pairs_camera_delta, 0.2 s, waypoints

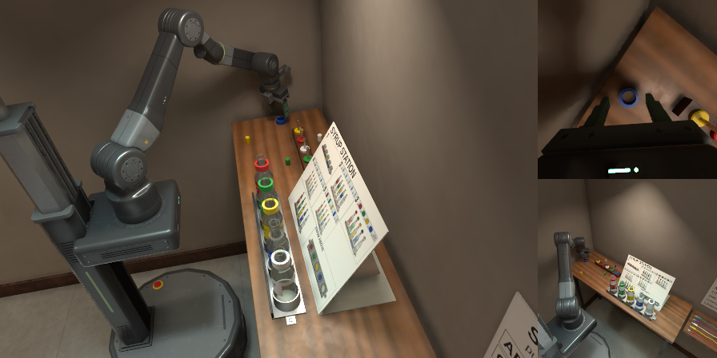R 43 -272 1609, 24 63 73, 74 37 -56, 64. Base. Camera 892, -11 -75 -65

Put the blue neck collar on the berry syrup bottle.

position x=+1 y=+1 z=-1 | base forward=+0 left=+0 turn_left=+0.0
